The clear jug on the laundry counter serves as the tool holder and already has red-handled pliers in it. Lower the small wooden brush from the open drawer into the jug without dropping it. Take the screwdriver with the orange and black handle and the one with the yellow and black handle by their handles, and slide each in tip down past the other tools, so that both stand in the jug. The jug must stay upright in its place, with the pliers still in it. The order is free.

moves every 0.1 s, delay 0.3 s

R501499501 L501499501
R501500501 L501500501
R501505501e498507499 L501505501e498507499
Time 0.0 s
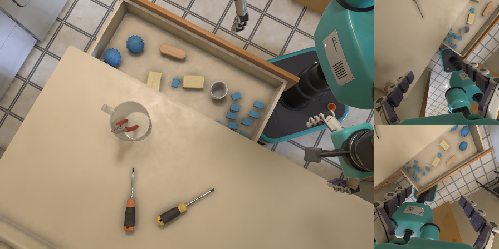C583 R523671336500600500472500596116e622599376 L571667251500600500472500596116e666598299

R501512501e499515499 L501512501e499514499
R501521500e499522499 L501520500e499522499
R501527500e498526499 L501527500e499525499
R501530500e498527499 L501530500e499527499
R502530501e499527499 L502530501e499527499
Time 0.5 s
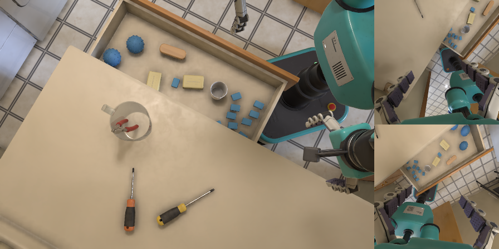C583 R523674336500600500472500596116e622603376 L571670251500600500472500596116e666602299

R502528501e499527500 L502528501e499527499
R502526501e499527500 L502527501e499527499
R501525501e498527499 L501526501e498527499
R501525500e498527499 L501525501e498527499
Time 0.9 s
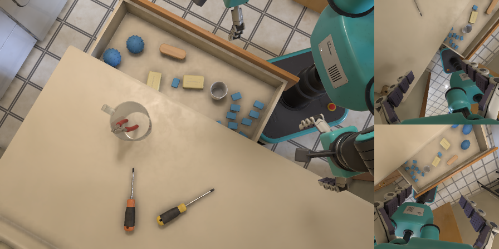C583 R523684336500600500472500596116e622612376 L571680251500600500472500596116e666611299

R501525500e498527499 L501525501e498527499
R501524501e498527499 L501524500e499527499
R501524501e499527499 L501524500e498527499
R501525501e498527499 L501524500e498527499
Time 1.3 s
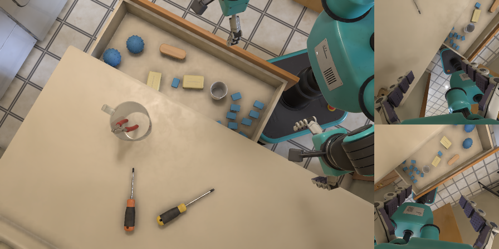C583 R523693336500600500472500596116e622621376 L571689251500600500472500596116e666620299

R501525501e498527499 L501525501e499527499
R501523500e499527499 L501523501e499527499
R501518501e499527500 L501518501e499526500
R501511501e499519500 L501511501e499519499
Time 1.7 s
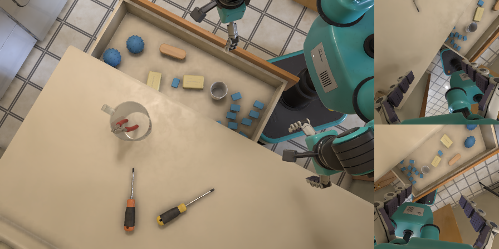C583 R523702336500600500472500596116e622630376 L571698251500600500472500596116e666629299

hold
hold
hold
R501500502 L500501502500500500460
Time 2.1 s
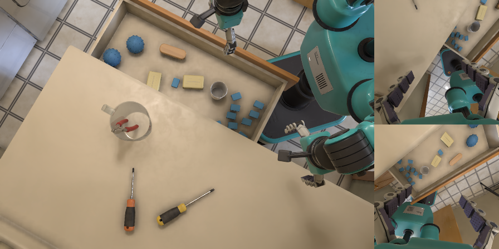C583 R523708336500600500472500596116e622636376 L571704251500600500472500596116e666636299

R498499512500503500500 L495507509500500500460
R496499525500506500500 L489516518500500500460
R492499541500510500500 L481526529500500500460
R490499553500513500500 L475533537500500500481
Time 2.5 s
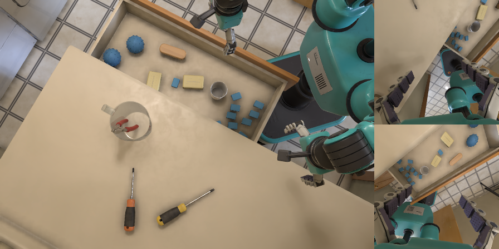C583 R523708336500600500472500596116e622636376 L570705251500600500472500596110e666636299

R488499560500515500500 L471537542
R488499562500515500500 L469539544
R488499561501515500500 L468539544500500501500
R489499557501514500500 L468539544500501502500
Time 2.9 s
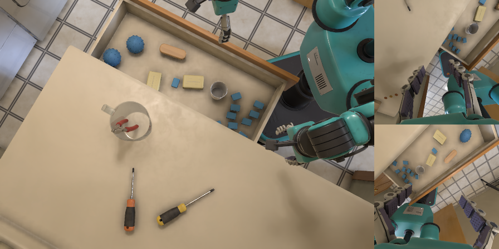C583 R520708349500600500483500599116e623636378 L564714260501600500472500596058e662635296

R491499548501512501500 L468539544499503504500
R494499536501509501500 L468539544498506507500
R497498521 L468539544497508510500
R499498510 L469539545497510513500
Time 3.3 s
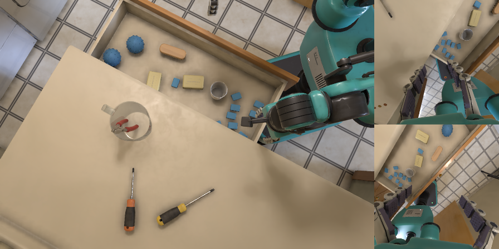C583 R516708369501600499500501600116e622636380 L553728275500600499472501596058e652636294

L469539545497512514500
L469538545498513515500
L469538545498513515500
L469538546499512516500
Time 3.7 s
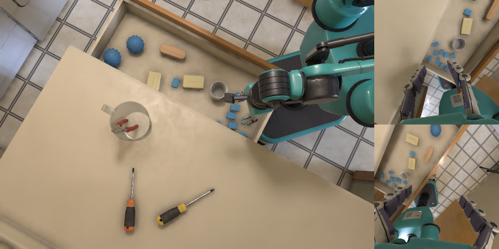C583 R514708376500600500506500600116e621636380 L542741290489599495481502598058e644637295

L470538546499512516500
L470538546500513516500
L471538547501513516500
L471538547502513515500
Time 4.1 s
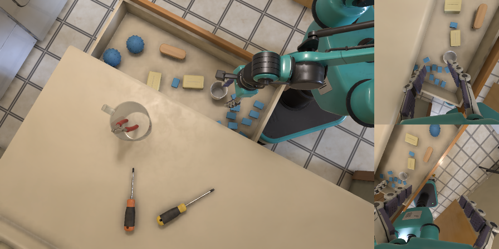C583 R514708377500600500506500600116e621636380 L531755305472596495495503600058e633639299

L472538547503513515500
L473538547503513515500
L474538547504513515500
L475538547504513515500
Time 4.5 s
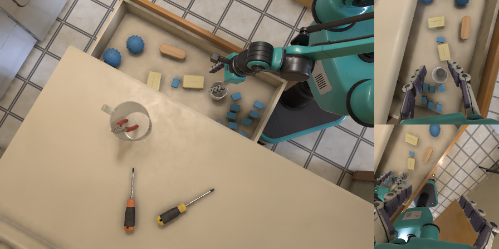C583 R514708377500600500506500600116e621636380 L521768321455589501509503600058e619646305

L475538546505512514500
L476537542505512513500
L479531534505510511500
L484524524504508508500
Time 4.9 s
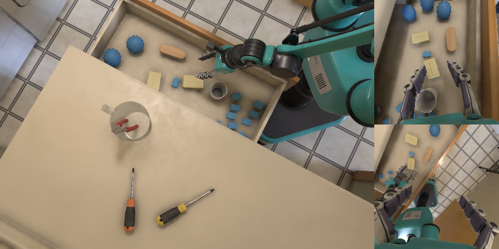C583 R514708377500600500506500600116e621636380 L512782337441580512523502597058e604658313

L490513513
hold
L500501501501501501500
L501499500
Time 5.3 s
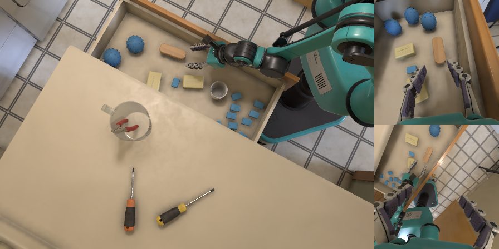C583 R514708377500600500506500600116e621636380 L505792348434572522533501594058e594669318

hold
hold
hold
R502498499 L501498499
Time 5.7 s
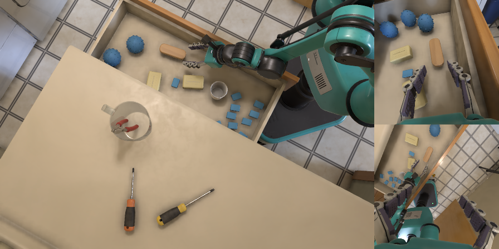C583 R514708377500600500506500600116e621636380 L504793349433571524534500594058e593670318

R503497499 L502497499
hold
R502497499 L501497499
L501497499
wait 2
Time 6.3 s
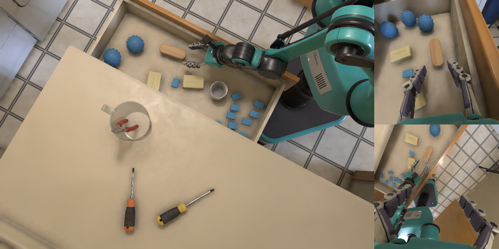C583 R514708377500600500506500600116e622636380 L504793349433571524534500594058e593669318

R502498499
L498501500
L493507502
L487513504
L484516506500499500500
L484516506
L487513505
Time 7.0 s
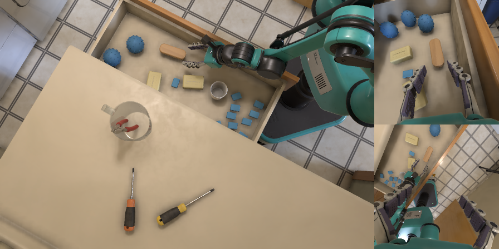C583 R514708376500600500506500600116e622636380 L503794349433571524534500594058e592672318

L490511504
L492508503
L494506502
L496503501
